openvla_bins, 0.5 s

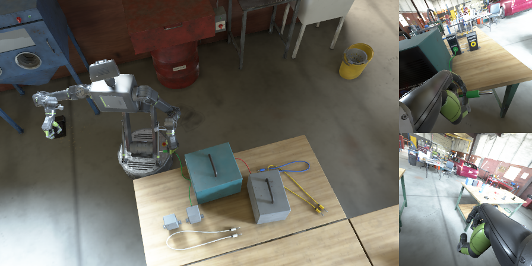R -926 19 2027, 26 77 59, -44 64 -64, 16, tips 17 25 106, 17 68 107, 6 44 74, -10 40 66, -22 39 59. L -215 135 2174, -24 67 70, -44 -72 54, 0, tips 15 -37 106, 20 -55 109, 7 -45 62, -10 -43 55, -22 -42 51. Base. Camera 2040, -6 -50 -86

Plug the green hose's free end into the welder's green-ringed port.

128 128 128 128 128 128 42 128 128 128 128 128 128 128 128 128 128 128 128 128 128 128 156 124 137 117 92 66 0 128 128 128 128 128 128 128 128 128 128 128 128 128 128 128 128 128 128
